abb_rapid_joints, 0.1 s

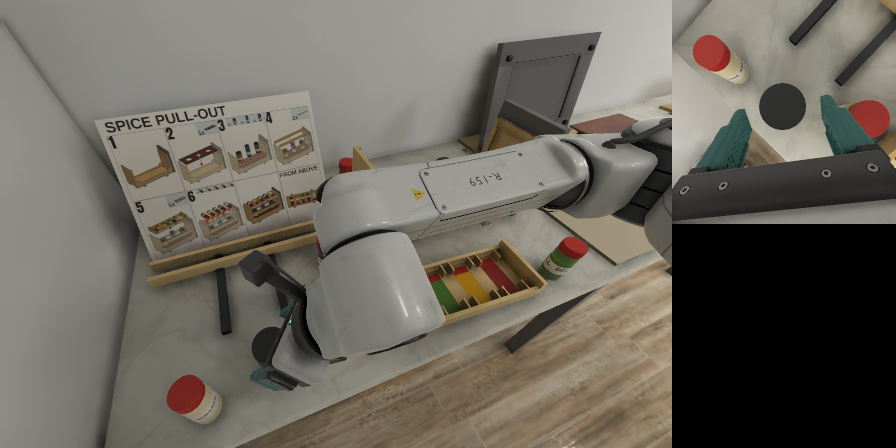R joints 44 84 -95 132 -117 66 40, 676 193 122, 31 41 -85, 80 -60 0, 76. Torso joints 378. Base. Head -20 46. Camera 518 167 501, 65 -24 -72, -34 -94 0
MoveAbsJ [44.1,83.7,-94.6,132.4,-117.3,65.9,39.6], vmax, fine, tool0;
g_MoveTo 76.2;
Set_torso [378.4];
Set_base [0.0,0.0,0.0];
Set_head [-20.0,46.0];

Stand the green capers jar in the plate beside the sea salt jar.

MoveAbsJ [42.8,81.9,-96.6,130.5,-119.8,65.2,39.4], vmax, fine, tool0;
Set_base [0.1,-0.1,0.0];
